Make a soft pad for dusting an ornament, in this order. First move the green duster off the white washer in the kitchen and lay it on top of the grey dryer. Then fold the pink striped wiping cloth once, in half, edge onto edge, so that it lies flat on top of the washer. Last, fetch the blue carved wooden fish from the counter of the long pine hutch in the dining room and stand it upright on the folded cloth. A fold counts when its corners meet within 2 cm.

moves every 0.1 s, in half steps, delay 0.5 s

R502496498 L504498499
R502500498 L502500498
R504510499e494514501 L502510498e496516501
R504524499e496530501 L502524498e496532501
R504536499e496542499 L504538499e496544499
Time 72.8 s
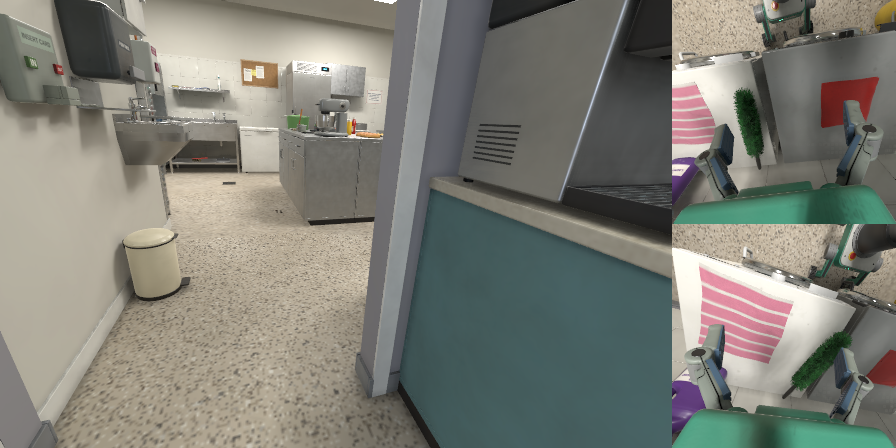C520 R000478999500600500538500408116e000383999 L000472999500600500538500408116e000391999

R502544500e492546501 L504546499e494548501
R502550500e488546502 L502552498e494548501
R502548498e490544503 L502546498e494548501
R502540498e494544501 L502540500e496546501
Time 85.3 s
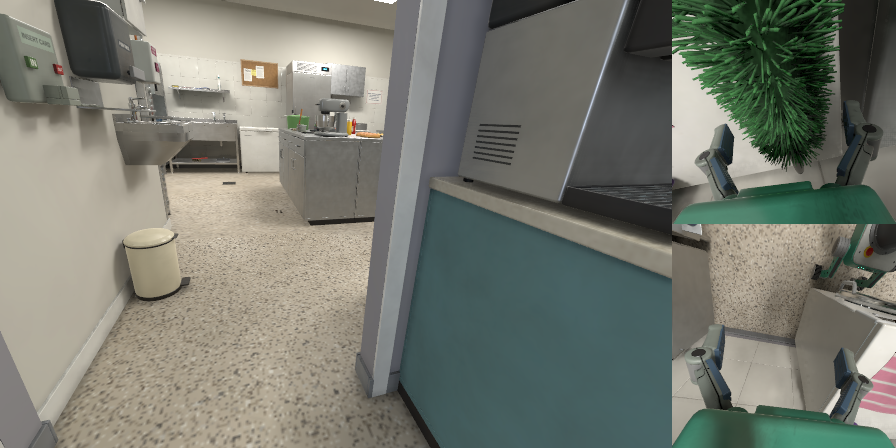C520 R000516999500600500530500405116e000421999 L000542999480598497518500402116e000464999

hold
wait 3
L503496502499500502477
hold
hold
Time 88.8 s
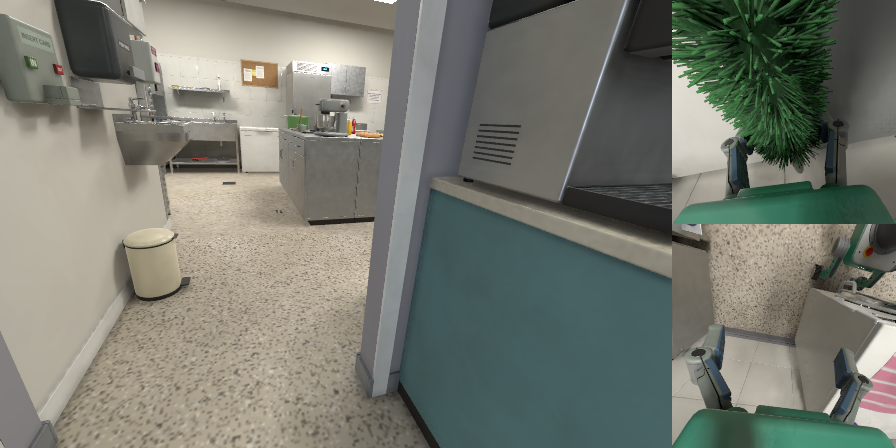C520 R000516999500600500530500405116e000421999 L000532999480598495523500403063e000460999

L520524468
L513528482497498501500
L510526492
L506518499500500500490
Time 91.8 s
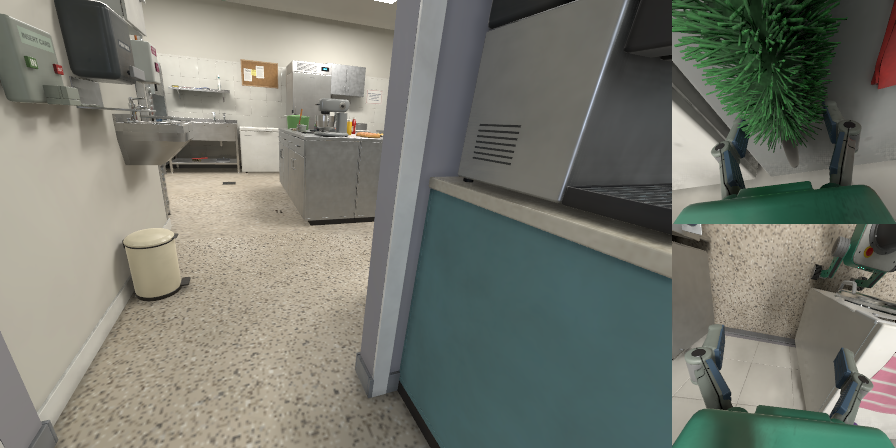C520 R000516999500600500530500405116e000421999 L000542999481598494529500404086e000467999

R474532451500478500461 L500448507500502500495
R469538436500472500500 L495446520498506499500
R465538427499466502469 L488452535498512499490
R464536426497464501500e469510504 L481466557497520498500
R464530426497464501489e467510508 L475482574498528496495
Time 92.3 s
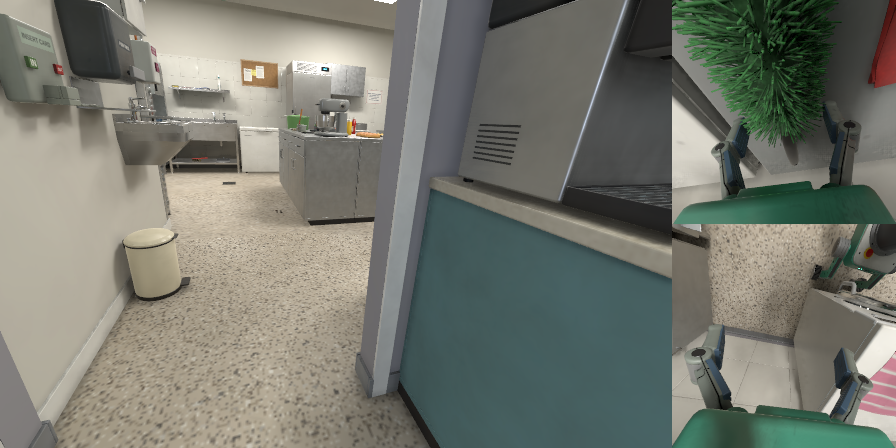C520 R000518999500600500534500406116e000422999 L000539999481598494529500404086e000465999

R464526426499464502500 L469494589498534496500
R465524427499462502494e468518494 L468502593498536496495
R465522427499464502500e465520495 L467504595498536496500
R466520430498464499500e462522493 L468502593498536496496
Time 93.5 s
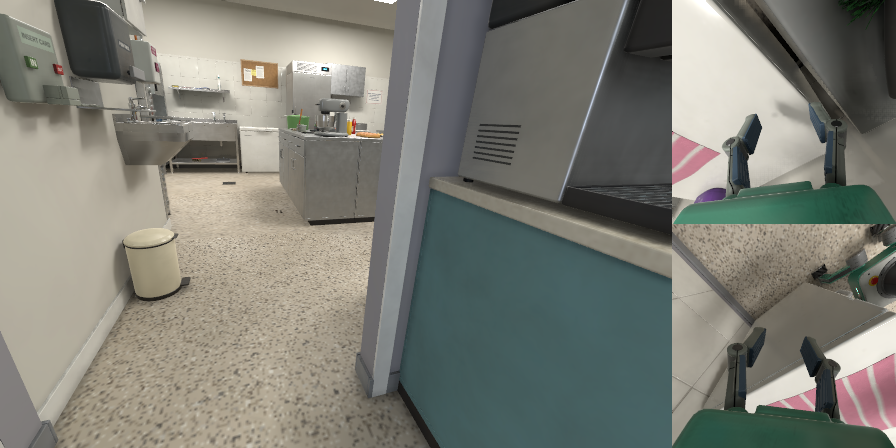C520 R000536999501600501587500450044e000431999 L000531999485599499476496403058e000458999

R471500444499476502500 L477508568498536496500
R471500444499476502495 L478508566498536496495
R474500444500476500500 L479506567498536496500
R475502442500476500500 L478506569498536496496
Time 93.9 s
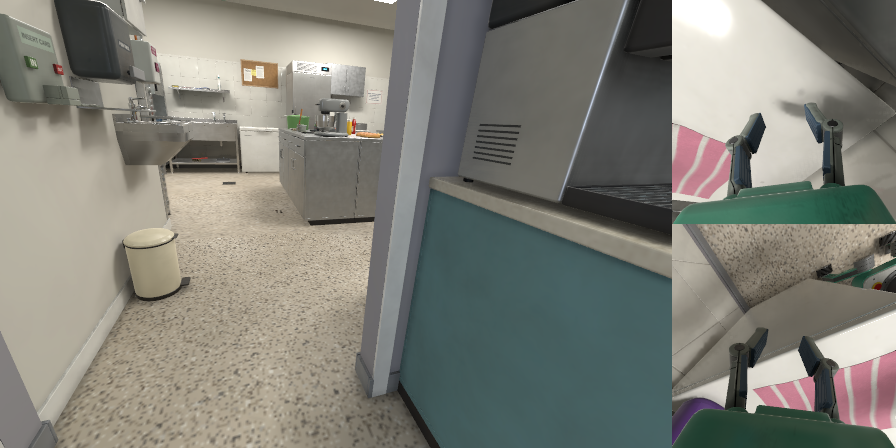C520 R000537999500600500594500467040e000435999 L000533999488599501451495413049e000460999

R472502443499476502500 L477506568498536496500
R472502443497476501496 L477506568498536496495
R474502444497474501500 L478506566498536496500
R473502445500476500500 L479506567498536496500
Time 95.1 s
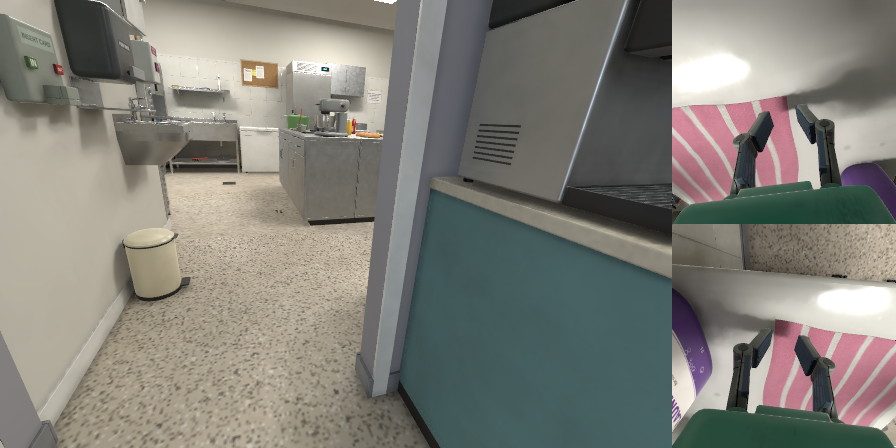C520 R000539999500600500598500520031e000460999 L000539999499600501403500474031e000472999

hold
hold
R502496504 Le496516500
R504494505 L503498499
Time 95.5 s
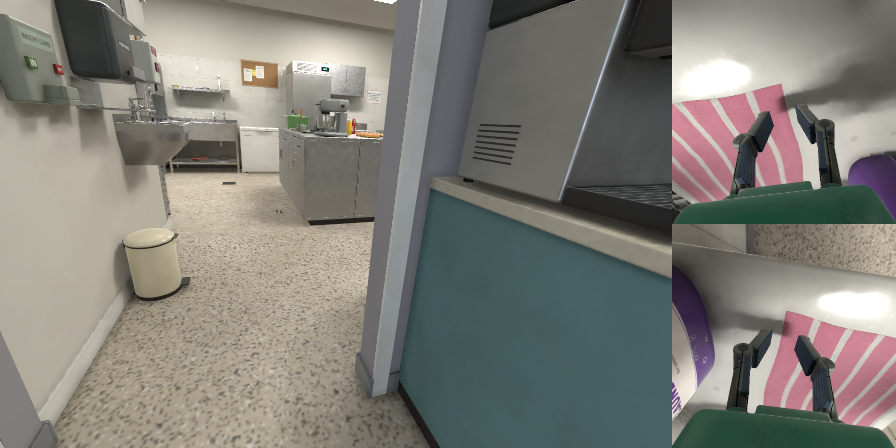C520 R000540999500600500597500523031e000461999 L000539999500600500403500478031e000473999

hold
hold
hold
R502500501 L504498500
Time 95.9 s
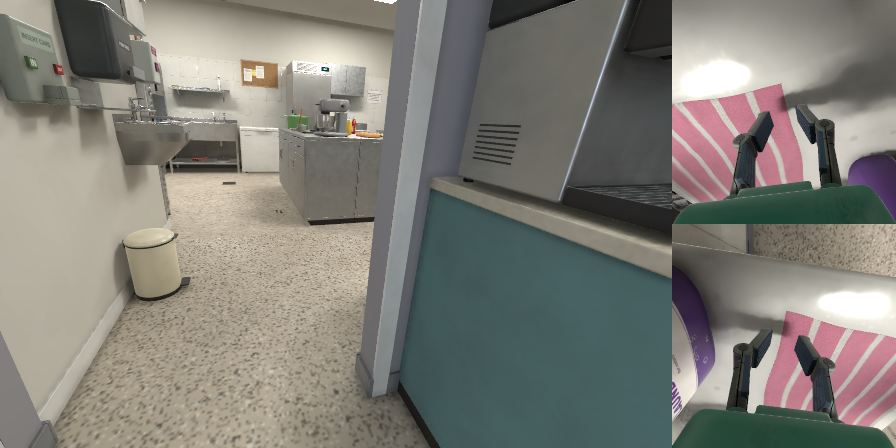C520 R000539999500600500597500523031e000461999 L000539999500600500403500477031e000473999

R502504501 L504502500
R502510501 L503506499
R503514502 L503512499
R504516500 L504516498
R503518499 L506518499
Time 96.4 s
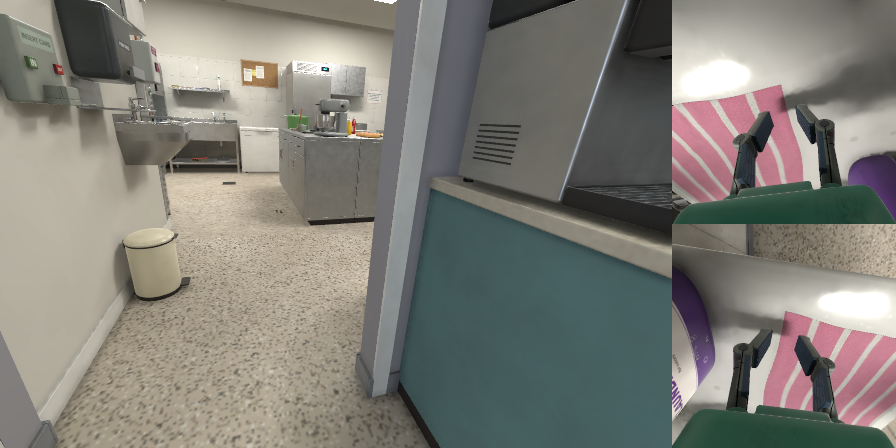C520 R000539999500600500597500523031e000461999 L000540999500600500403500477031e000474999

R502516501e483522504 L503516499
R501514503e483520508 L502512501
R502508504 L503508502
R503504502 L503502502
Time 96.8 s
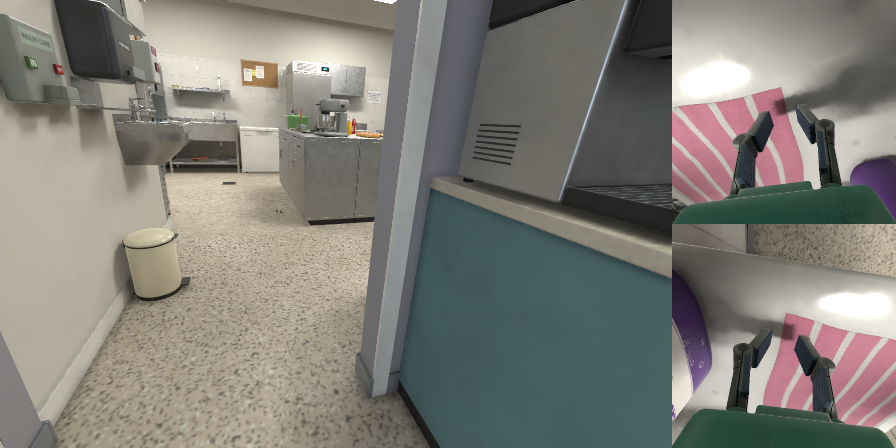C520 R000542999500600500597500523031e000462999 L000542999500600500403500478031e000474999

hold
R502500501 L502498501
hold
hold
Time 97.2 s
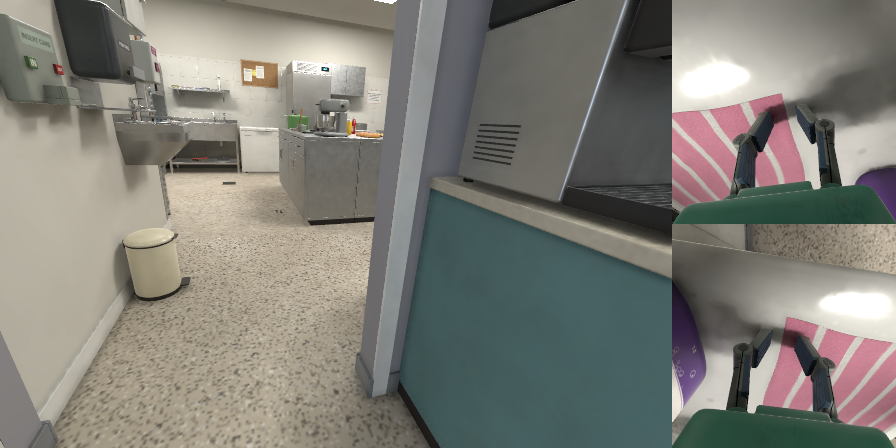C520 R000546999500600500597500523031e000464999 L000546999500600500403500477031e000476999

R503504502 L502502501
R503506502 L503504502
hold
L502504501
hold
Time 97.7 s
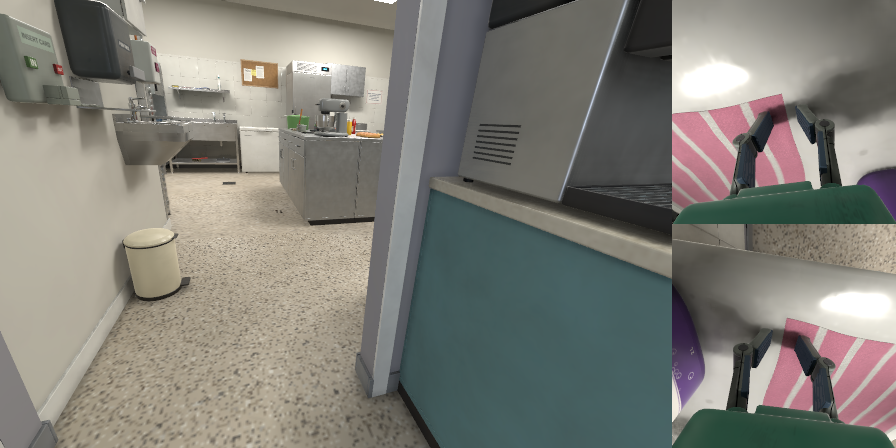C520 R000546999500600500597500523031e000464999 L000546999500600500403500477031e000476999

hold
R500504500500500500494 L500504500498500499494
hold
L502502501
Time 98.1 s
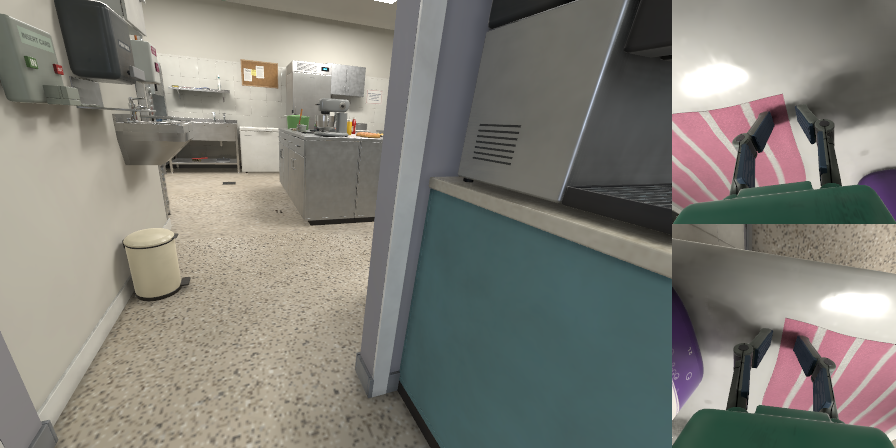C520 R000546999500600500597500523030e000464999 L000546999500600500403500477030e000476999

hold
hold
hold
R503504502500500500495 L502502501499500502495
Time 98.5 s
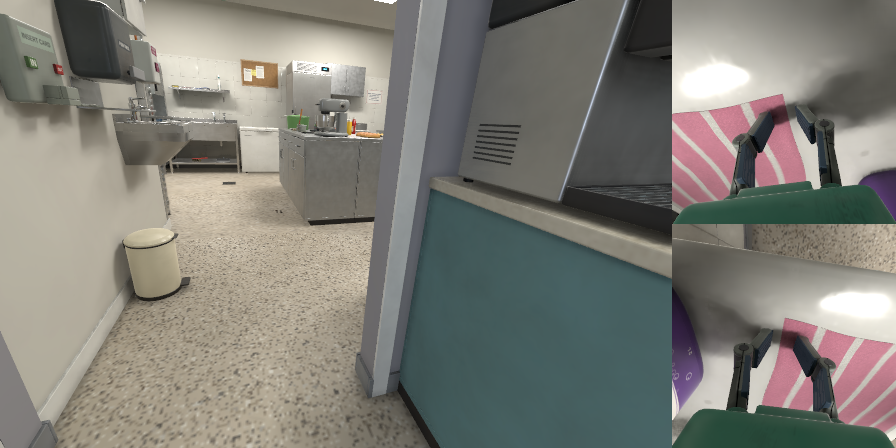C520 R000546999500600500597500523030e000465999 L000546999500600500403500477031e000477999

R505504503 L503502502
R508504503500500500494 L506502501500500500495
R510504504 L508502503
R508504503500500500495 L508502503500500500496
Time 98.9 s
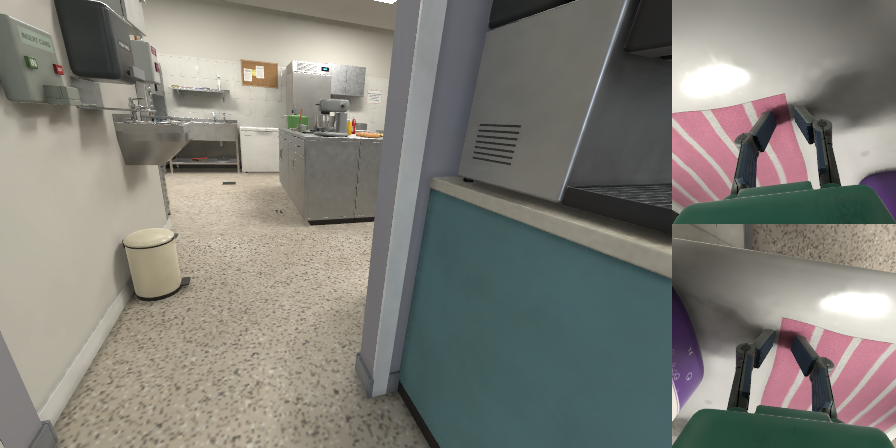C520 R000546999500600500597500523025e000465999 L000546999500600500403500477025e000477999

R510504504 L508502503
R510502504500500500497 L508502503500500500496
R510502504 L508502503
R508502503500500500495 L510502504500500500495
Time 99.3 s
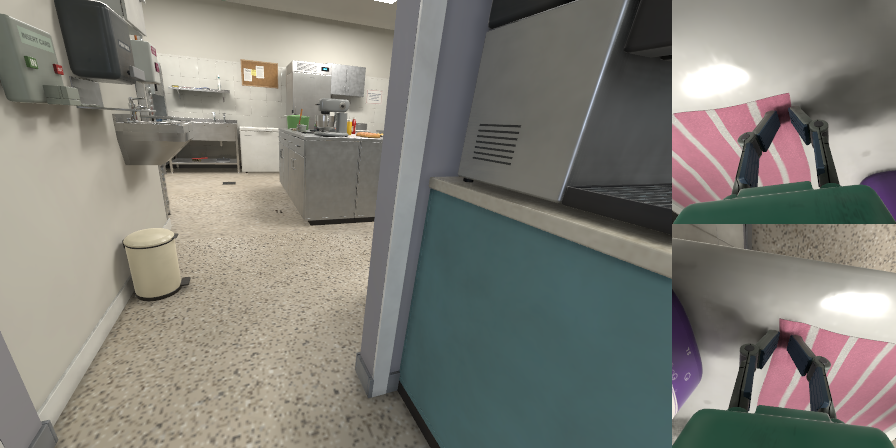C520 R000547999500600500597500522015e000464999 L000546999500600500403500477015e000476999

R510502504 L510502504
R510502504 L509502501
R508502503 L509502501
R508502503
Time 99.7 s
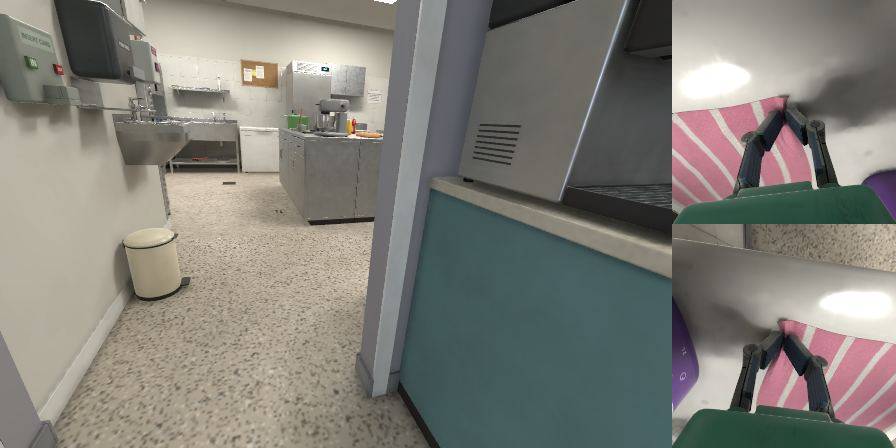C520 R000547999500600500597500522006e000463999 L000546999500600500403500477006e000475999

L506502501
hold
hold
hold
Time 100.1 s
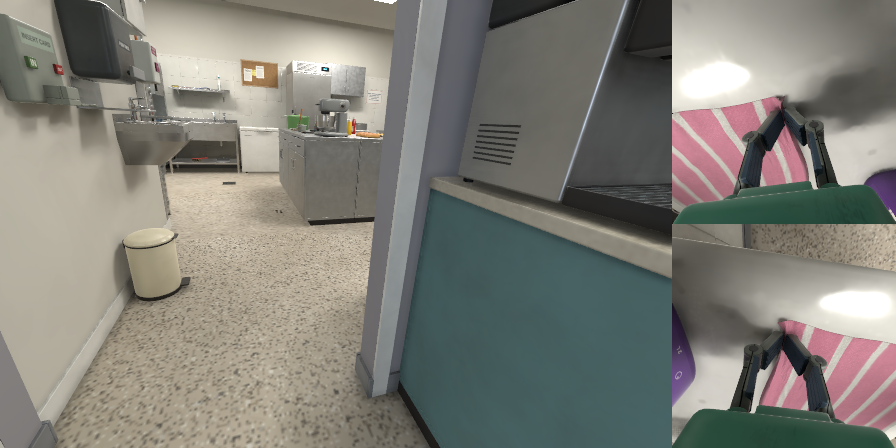C520 R000547999500600500597500522004e000461999 L000546999500600500403500477003e000474999

R510492504500500504500 L511490502499500506500
R519478507497500512500e520462510 L520478505497500512500
R532460508495500520500e538434519 L535458508495500520500
R543446510493500526500e555420518 L543444510493500526500
R546442512494500529500e566422515 L546440512495500527500
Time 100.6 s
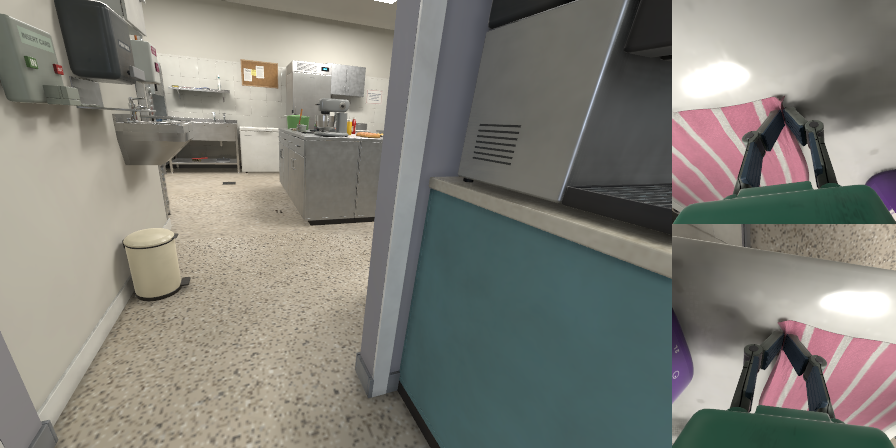C520 R000547999500600500597500522004e000461999 L000546999500600500403500477003e000473999

R549442512495500527500e566430519 L548444513496500526500
R548444511495500523500 L548446511495500523500e557440484
R546444512495500520500e562448517 L548444513496500521500e557446488
R546446512496500518500e557454521 L546446512496500518500e554450493
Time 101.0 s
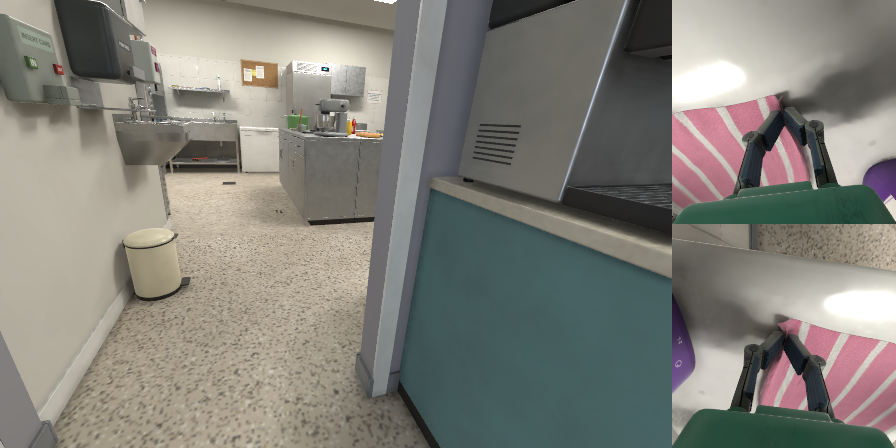C520 R000542999490599497597510522003e000447999 L000541999489599497403489478003e000460999

R548446513498500515500e551458527 L546446512495500516500
R548446513498500511500e548464530 L548444513497500512500
R550448514497500508500 L550446514
R553454514 L553454514499500502500
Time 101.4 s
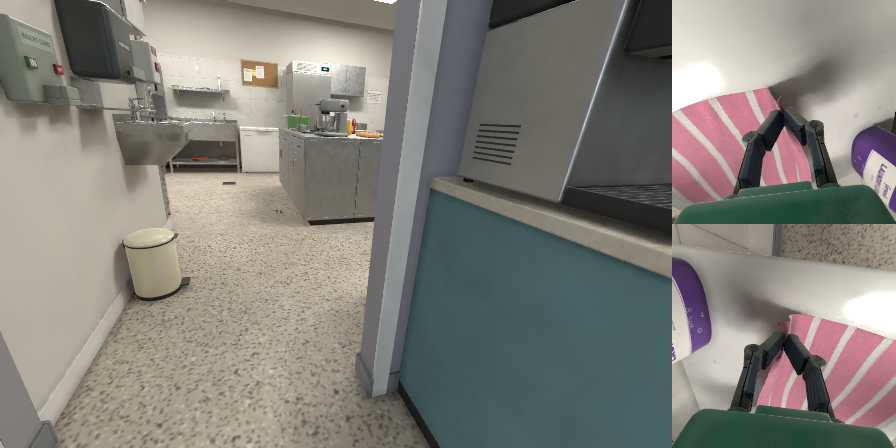C520 R000532999473596494594528521003e000435999 L000531999473596494407472478003e000448999

R557462514e536476534 L557464514
R560482516e527480533 L560482516
R564500518500500496500e521486527 L562500517501500498500
R563520516e513492517 L563520516500500496500
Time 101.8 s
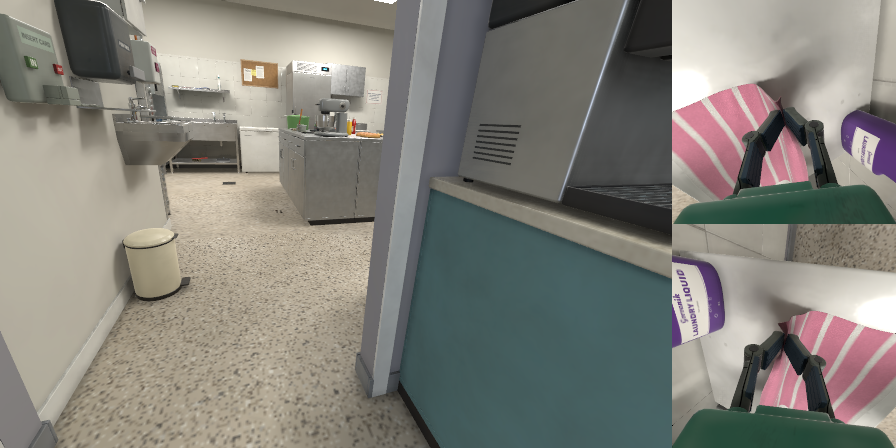C520 R000519999461592491589540521003e000424999 L000519999460591491411459479003e000436999

R560532514501500494500 L560532514501500494500
R553542514501500494500 L554540515501500494500
R550546514501500494500e495502497 L550546514501500494500
R548550513501500494500e493504493 L548550513501500494500
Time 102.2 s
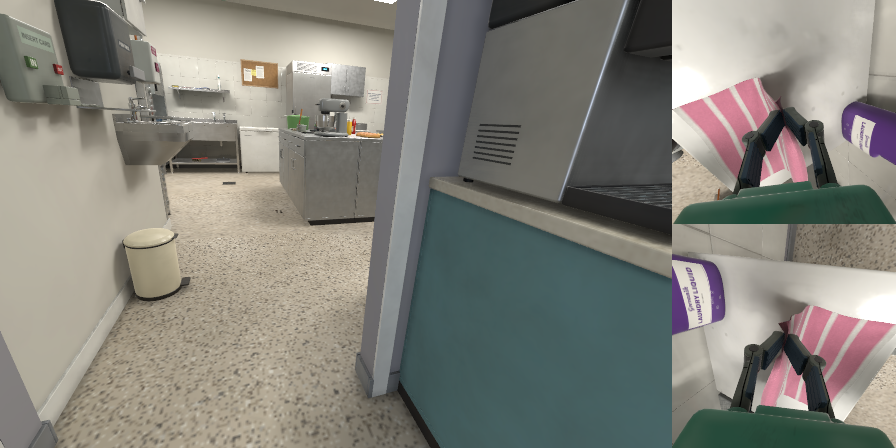C520 R000514999460591491589541520003e000419999 L000513999460591491411459480003e000430999

R546552512e490506489 L545552514500500496500
R545556511e489508484 L545554511499500497500
R542554512499500497500e489508479 L541552509
R534542509e491508480 L534542509
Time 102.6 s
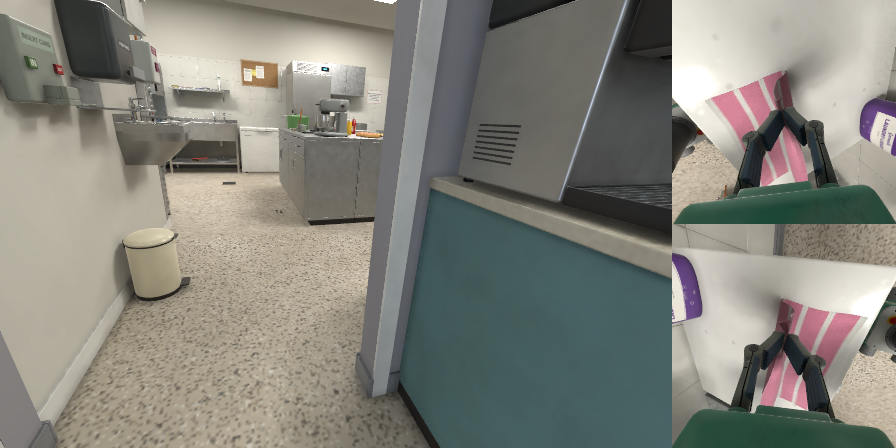C520 R000520999464593491590537521003e000418999 L000520999463593492410462479003e000429999

R524530508e491506485 L524530508
R513516506e491504492 L513514506
R505504503e495502497 L505504503
Re497502501
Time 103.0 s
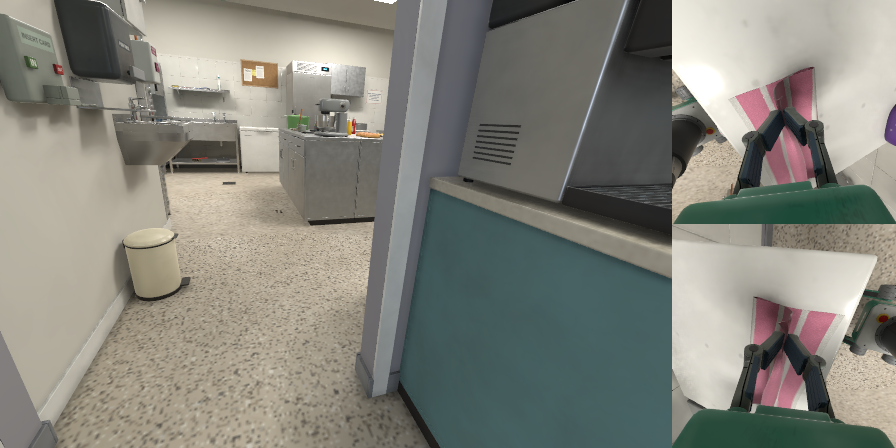C520 R000532999466594492591535521003e000419999 L000531999466594492409465479003e000428999

hold
hold
hold
L501496503
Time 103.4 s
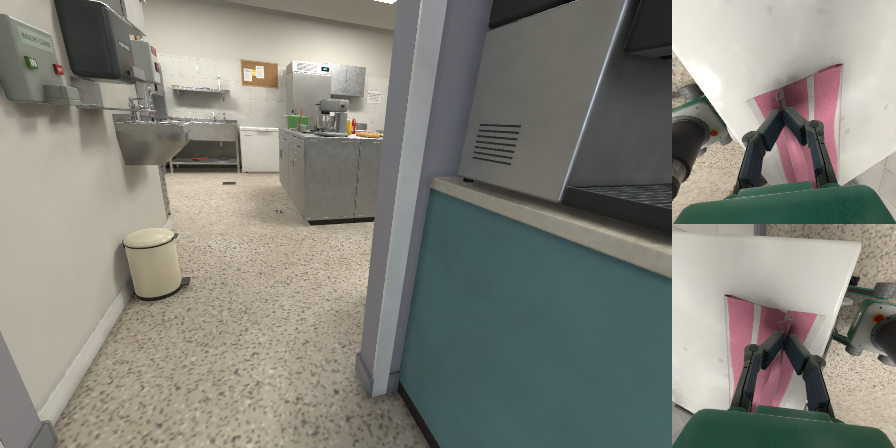C520 R000539999467594492592534521003e000420999 L000539999466594492409465479003e000427999

L500496504
hold
hold
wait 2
R507502504e498502496 L505502503
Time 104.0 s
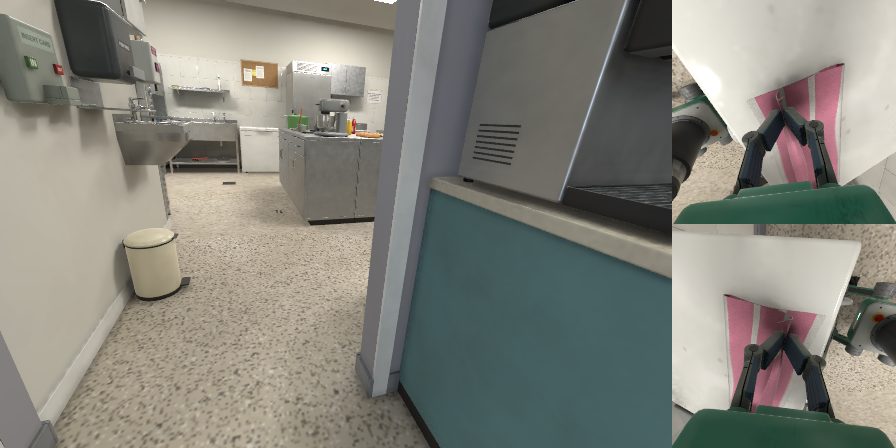C520 R000539999467594492592534521003e000420999 L000539999466594492409465479003e000427999

R513508506e497502493 L511508505
R522514506e500504488 L518516504
R525518509e501504487 L523518505
R524516508e504504486 L520516505e490502508
R517512506500500500510e502504489 L516512505500500500510e492504505
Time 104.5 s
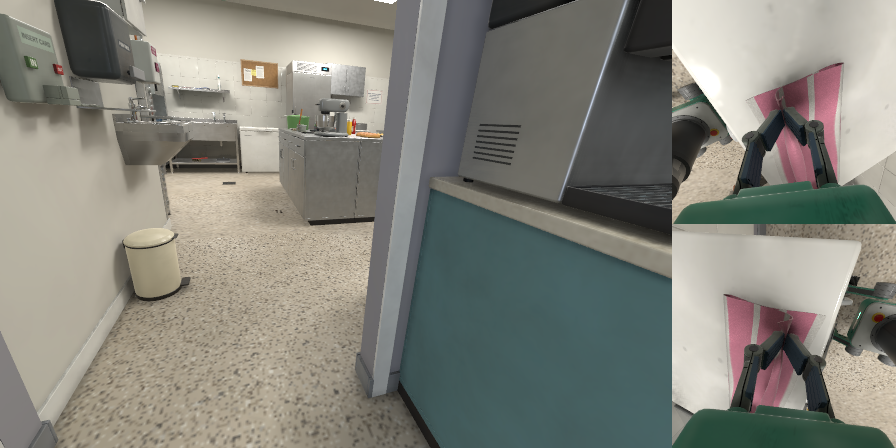C520 R000539999467594492592534521003e000420999 L000539999466594492409465479003e000427999

R512504503500500500506e497502498 L511504505500500500506
R510500504500500500515e492500505 L508498505500500500516
R508496505e493498507 L507494504
R508496505500500500519e493498507 L510496504500500500518
